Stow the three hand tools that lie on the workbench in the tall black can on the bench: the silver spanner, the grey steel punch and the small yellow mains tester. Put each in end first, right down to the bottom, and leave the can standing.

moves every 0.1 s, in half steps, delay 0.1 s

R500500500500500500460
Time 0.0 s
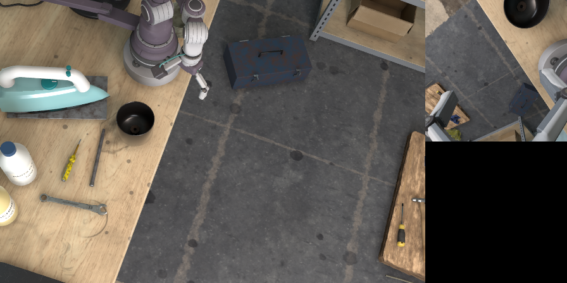C566 R524753391499600494421503561092e510711439

R495506491493500506460
R484516477482502514460
R468532461477502520460
R452546442476502524460
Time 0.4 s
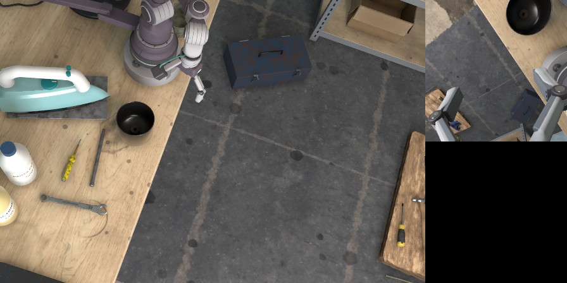C566 R522755388495599488421503562078e511711439

R443556429476502522460
R439562423477502520460
R438566420478502518460
R436566419479502517460
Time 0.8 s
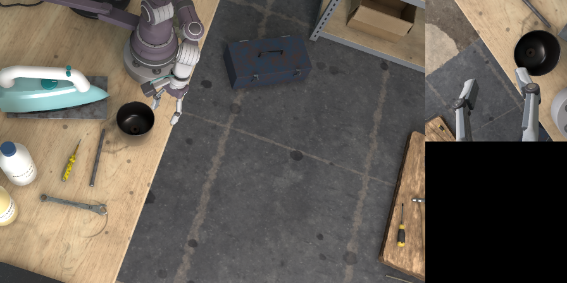C566 R512765376481595474422501562042e513712435

R436566419480502515463
R436568419482502516500
R439568418482502516500
R438570420482502516500
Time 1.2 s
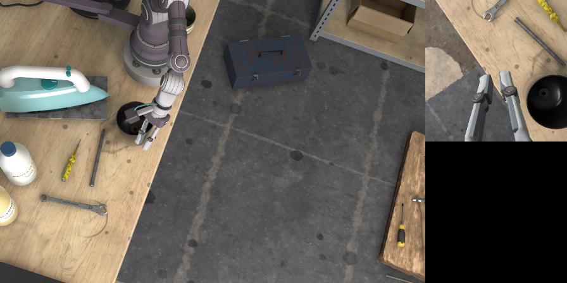C566 R501777361471589464422500563005e515716424

R438570420480500515500
R438572420479500517500
R441572424478502518500
R445572428476502518500
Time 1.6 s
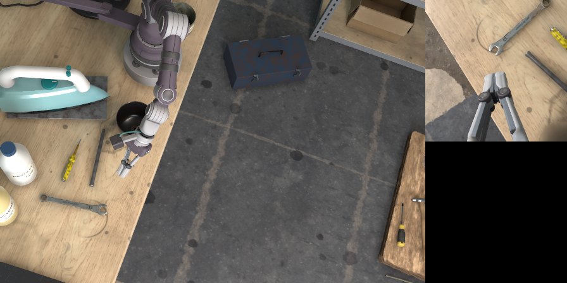C566 R490790347462581454423500563000e515726411

R455568441475502519500
R464560454475502521500
R478544472479502517500
R490524484487500509500
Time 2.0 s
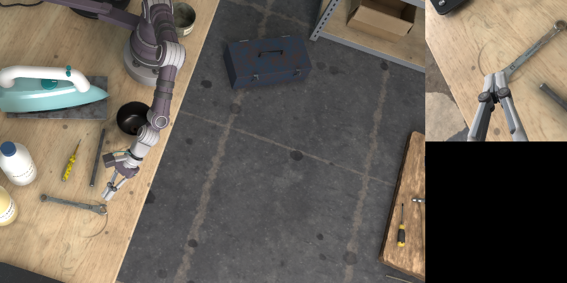C566 R482801337452568444424499565000e515741402

hold
hold
hold
R495518496
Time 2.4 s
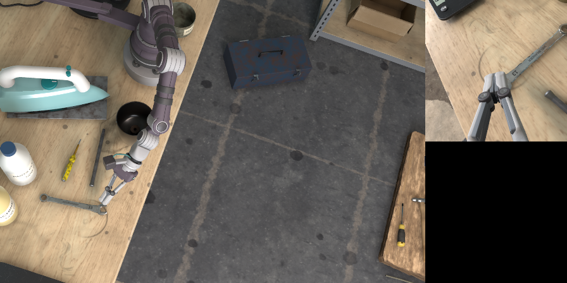C566 R481803335451564442424500565000e515745400

R492536489
R490548489
R492550489
R494542493
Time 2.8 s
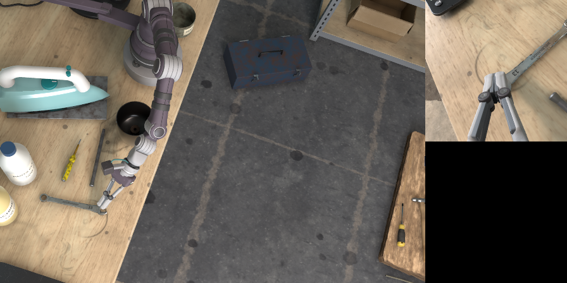C566 R480809334451564442424500565000e514750399

R495534496
R496524498
R498520499
hold
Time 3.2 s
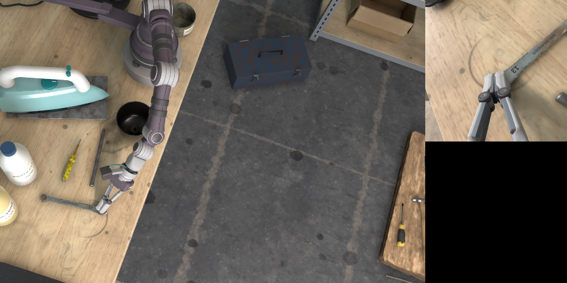C566 R479815333451564442424500565000e513757398

hold
hold
R502506510500486500500
R502506519502470501500
R502506529503460499500
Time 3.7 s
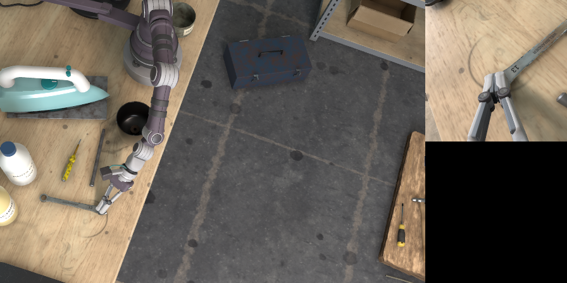C566 R479816333451564440422500563000e513757398

R503506532503456499500
R503506532501456498500
R503506532501456498500
R501506531501458498500
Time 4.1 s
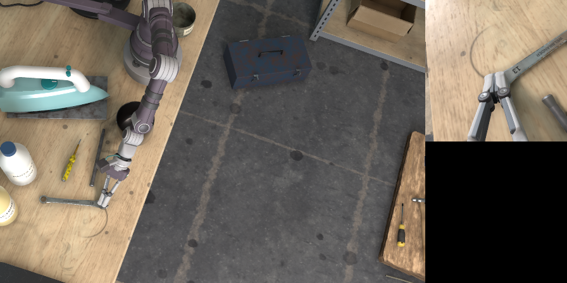C566 R480816338468564430409499541000e511750399

R501506531503458499500e483502499
R500506533503458499500e484512497
R502506534503456499500e486526496
R500506533501458498500e494548493
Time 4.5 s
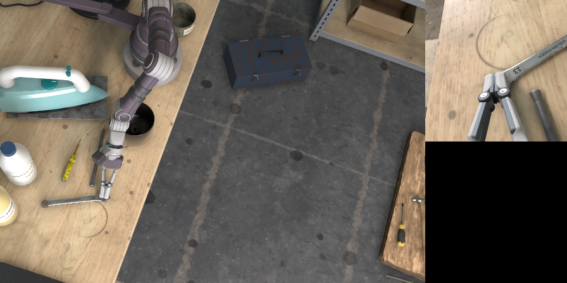C566 R480816343487564424401499516000e508749399

R502506529501460498500e503570495
R504506520503472499500e505560498
Re503536499
hold
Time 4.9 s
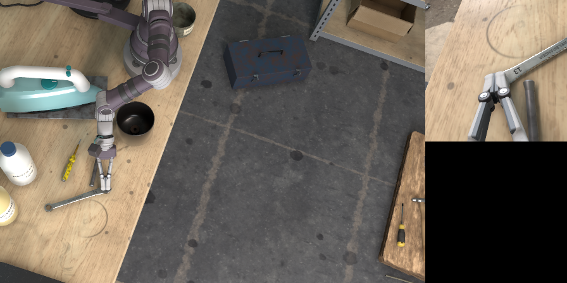C566 R480816349506563423400499492000e508758398

hold
hold
R500488500501506498500e511496501
R496472498501514498500e528490502
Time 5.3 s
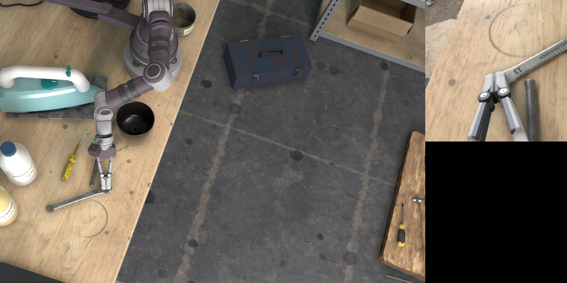C566 R480816349507564423400499490000e509759398

R494462495500526500500e545484503
R493464492499534502500
R493470492497540501500
R491474491496542503500
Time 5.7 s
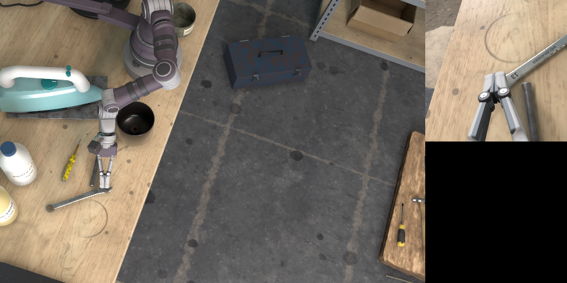C566 R479811348497564423400499504000e515757398

R491476491496544503500
R490478493496544503536
R488480492497544501500
R489482490497544501500
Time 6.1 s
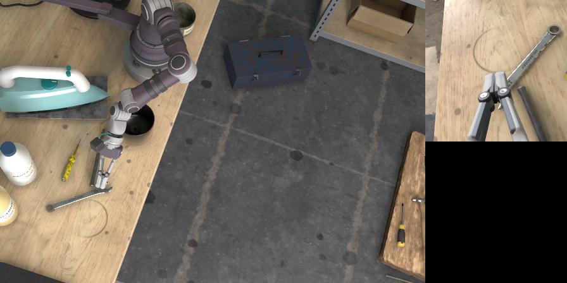C566 R478806347476563426405498530000e523752401

R489484490496544503500
R489486490496544503500
R489488490496542503500
R491492491496542503500
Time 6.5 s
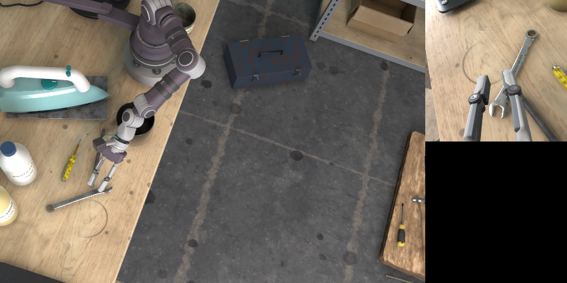C566 R476803345456561434416498554021e527751403

R493494492497542501500
R492498494497544501500
R491500496497544501500
R493504497496544503500
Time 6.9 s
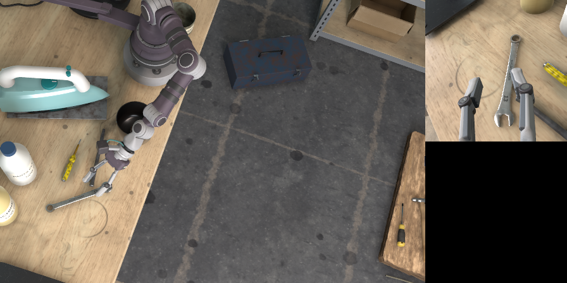C566 R474802343440559447433499574036e528752403

R496506498496542503500
R498510499496540503500
R497506501497528501500
R499504502
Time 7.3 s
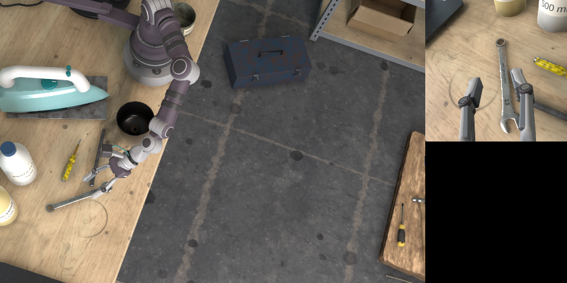C566 R473803343427557463455500589036e524757401

hold
hold
hold
R493518497
R486538496
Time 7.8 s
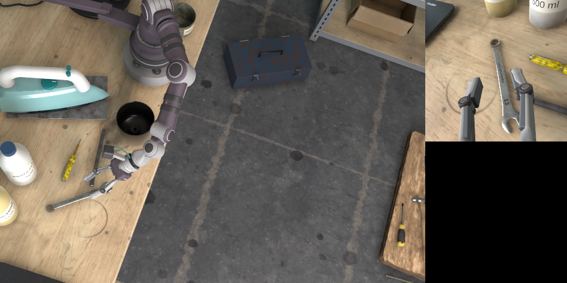C566 R473804343425557468461500592036e522758400

R484552497
R486552498
R490544498
R496534498
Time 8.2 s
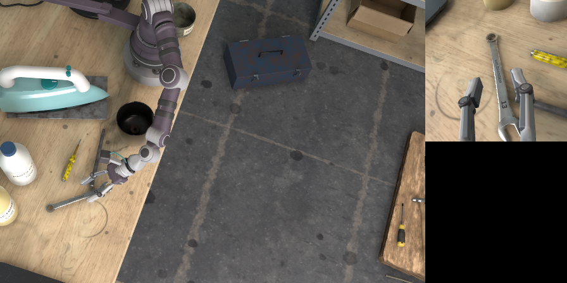C566 R470811342425557468461500592036e518764399

R498526499
R500520500
R500512500
R500506500
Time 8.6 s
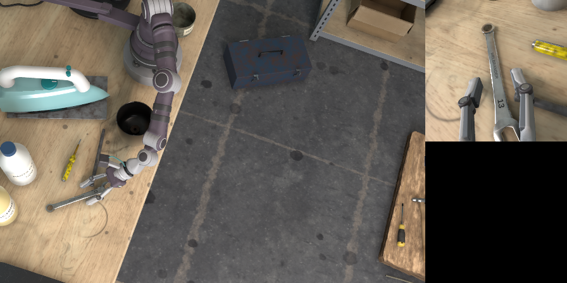C566 R470817342425557468461500592036e515769400

hold
R500500500500500500464
hold
hold
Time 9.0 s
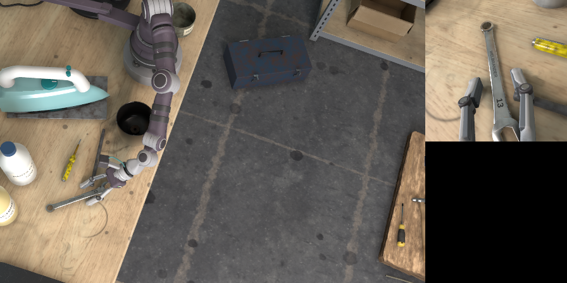C566 R470817342425557468461500592036e514770400

hold
hold
hold
hold
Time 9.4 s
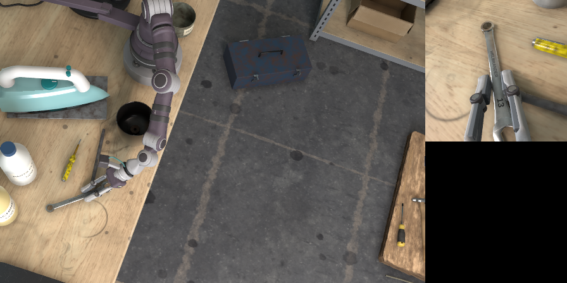C566 R470817342425557468461500592014e514770400

hold
hold
hold
R501480503502502496500
R506458507502508490500
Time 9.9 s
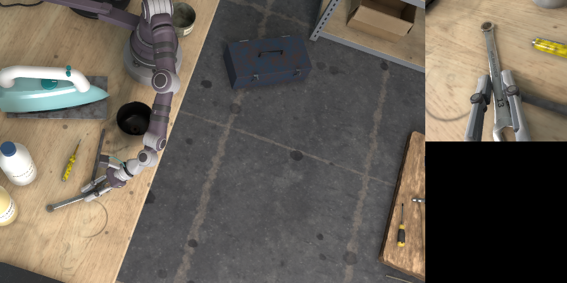C566 R470817342425557468461500592013e514770400

R513442515503516479500
R518440522504522473500
R523438531506526469500
R527436537506526468500
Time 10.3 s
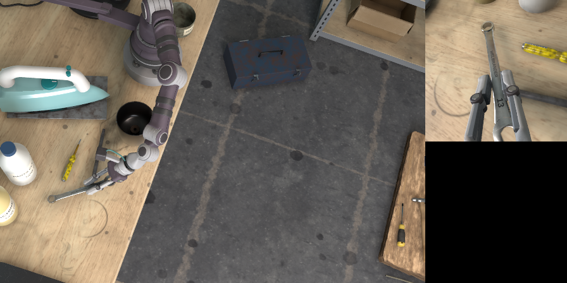C566 R472807345430567476470503595013e517759399

R533432542507528466500
R535432547507528466500
R538434551507528466500
R542434553507528466500
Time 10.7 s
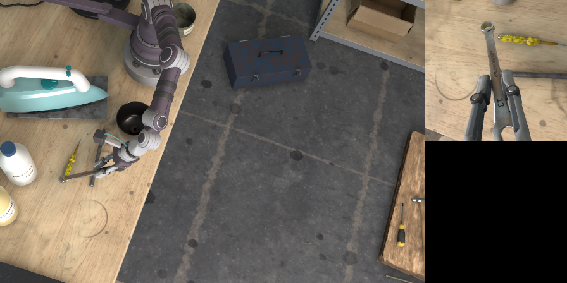C566 R478795353443581490487503599013e517745401

R542436555506528468500
R542438555506528468500
R542442555507528466500
R541444554507530466500
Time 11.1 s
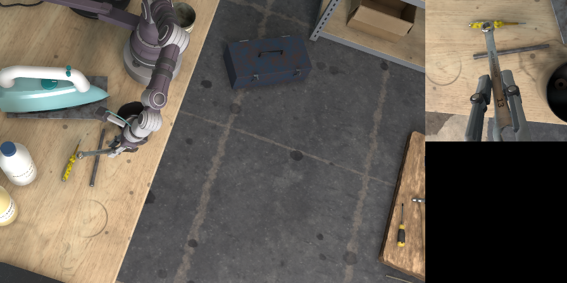C566 R486784362460592501504501600013e516732406

R539448554507530466500
R538454551507528466500
R536462546507528466500
R531468541507528466500
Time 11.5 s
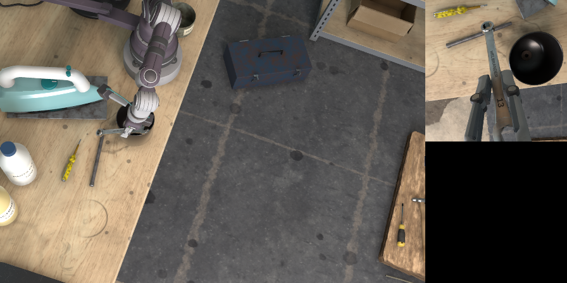C566 R493775372482598510521494598013e510723413

R528474535506530468500
R521482530506530468500
R517490521507528466500
R511498514506526468500
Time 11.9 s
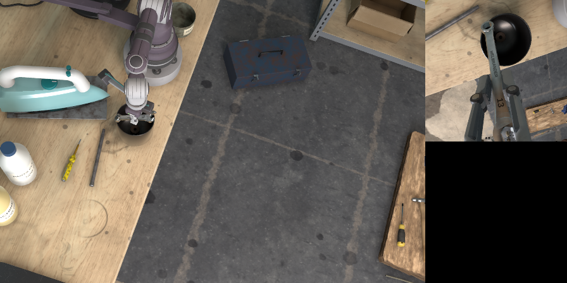C566 R498771378504599515536484592013e503720417

R506500507504518478500
R503500504501510489500
hold
hold
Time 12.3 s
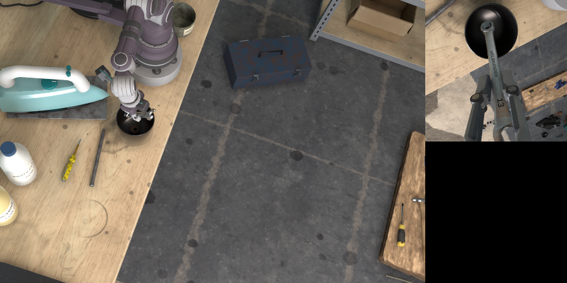C566 R499771379518597516543478588013e496720419

hold
R496524503
R494548504
R493570506
R491576505
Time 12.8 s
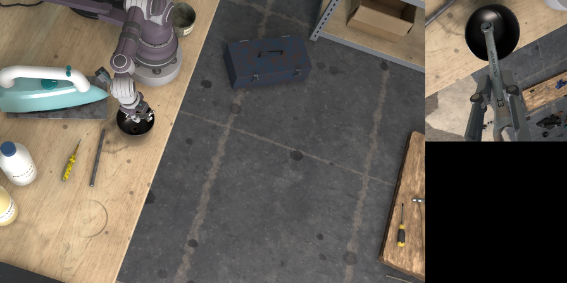C566 R498775380518597516543478587013e496720418

R491574505
R491562505
R494548504
R496536503
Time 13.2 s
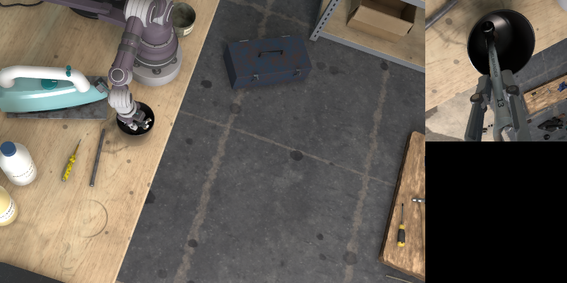C566 R497788380518597516543477587013e496722415

R497526501
R497520501
hold
R500506500
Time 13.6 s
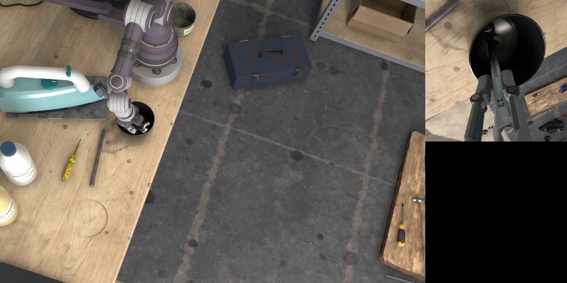C566 R496793381518597516543478588013e496724414

hold
R500500500
hold
R500500500500500500510
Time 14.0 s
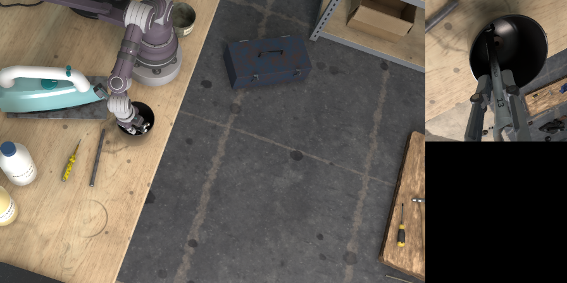C566 R496794381518597516543478588013e496724413

R500500500500500500509
hold
hold
hold
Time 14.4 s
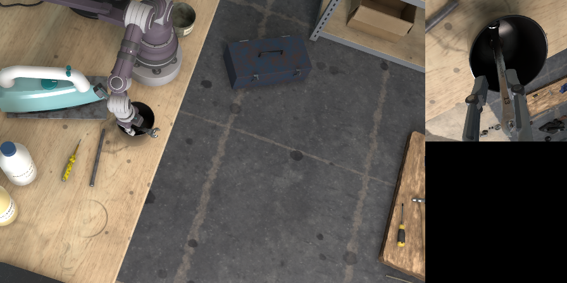C566 R496794381518597516543478588023e496724413

hold
R500480500
R500460500
R500440500
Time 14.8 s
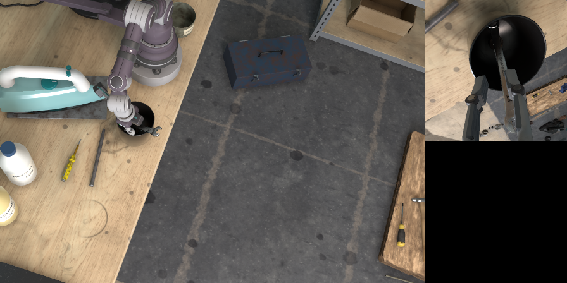C566 R496792381518597516543478587023e496724414

R500432500
R500430500
R500438500
R500458500
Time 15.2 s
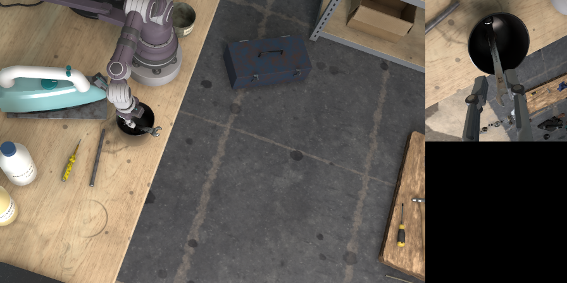C566 R496780381518597516543478588023e496721418

hold
hold
hold
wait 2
R500504500500506500500
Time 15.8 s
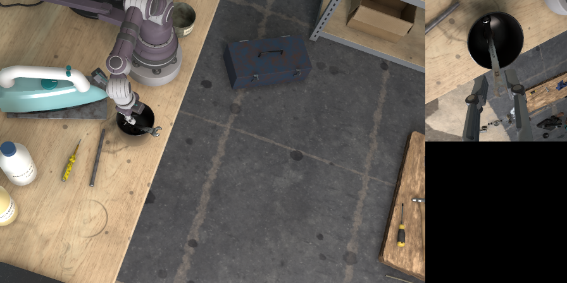C566 R496777381518597516543478588023e496720419

R499508497500514500500
R499512493500526500500
R499518488497538501500
R497522488497552501500
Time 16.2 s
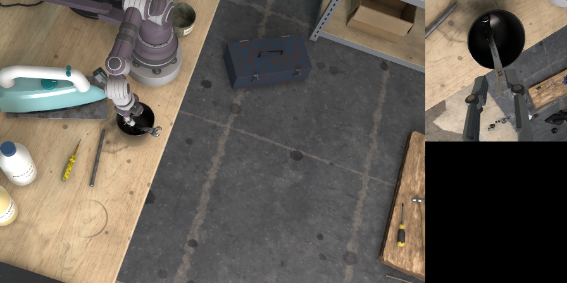C566 R496778380520597514552478583023e496720419

R494528484498564499500
R493532481501576498500
R492536479500586496500e487506499
R491536478500596496500e489504499
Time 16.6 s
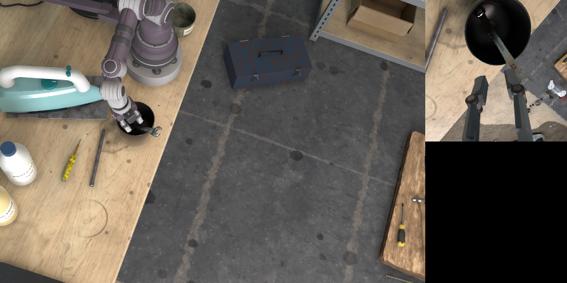C566 R495783377524597504581478555023e493721419

R489538477502604492500e487504500
R486538478501614487500e481506502
R483540479504620482500e480506504
R481538480504626478500
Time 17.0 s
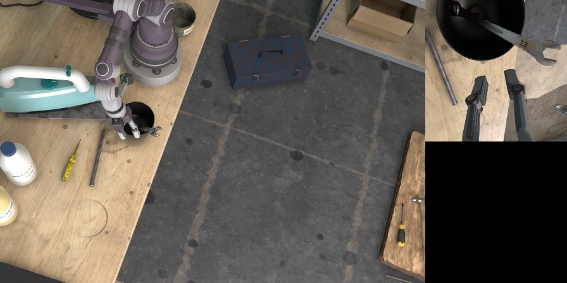C566 R493790373527596488596472494023e491722419

R478536481504630473500
R477534483504632469500
R476530486502632463500
R472528489502632459500
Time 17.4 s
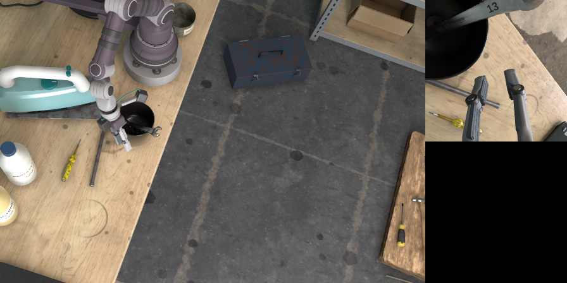C566 R489797369525591468556460428023e486723420

R471524491499630455500
R469522494498626453500
R470516497495622449500e485506508
R471512502493616448500
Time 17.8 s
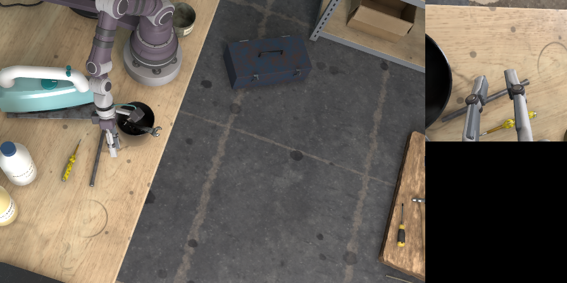C566 R484801368517585450476455414023e482725422

R471510504491608449500
R472508507490600451500
R474504508489592453500
R476502509487582456500
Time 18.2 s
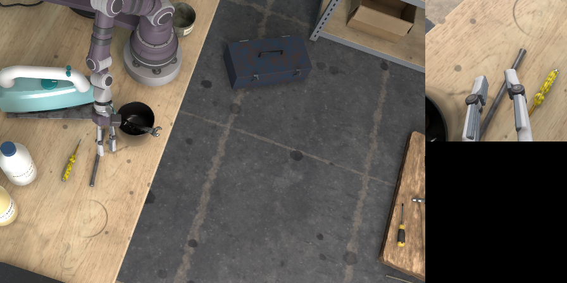C566 R479803369505578438417469453023e479726424

R479502508487572461500
R481502509488560465500
R485500508489550471500
R488498507491540476500
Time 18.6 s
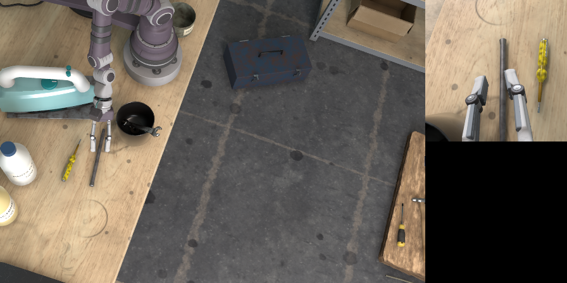C566 R475803370495573432401489495023e477727425

R491498505492528483500
R495500502494518489500
R497500501
hold
